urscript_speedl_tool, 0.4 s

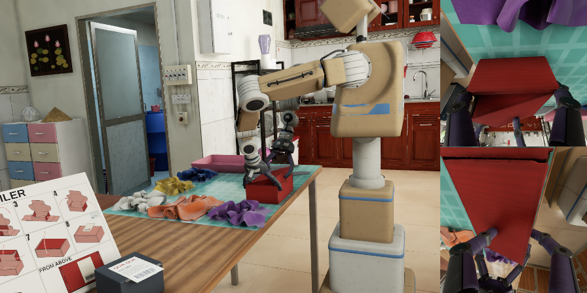R 216 387 1589, -29 93 -23, 88 16 -45, 57, tips 0 -38 146, 0 36 147. L 142 424 1521, 24 85 47, -90 0 44, 126, tips 0 73 146, 0 -74 146. Base. Camera 1287, -1 16 99, 100 7 0

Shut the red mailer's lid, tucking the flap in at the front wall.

speedl(in_tool([0.001, 0.012, -0.002, -0.14, -0.01, 0.05]), a=5) # right
rq_move(184) # right
set_thumb([0.000, 0.017, -0.002]) # right
set_index([0.000, -0.022, -0.003]) # right
speedl(in_tool([0.000, 0.000, 0.000, 0.00, 0.00, 0.00]), a=5) # left
rq_move(23) # left
set_thumb([0.000, 0.000, 0.000]) # left
set_index([0.000, 0.000, 0.000]) # left
set_base([0.000, 0.000, 0.000])
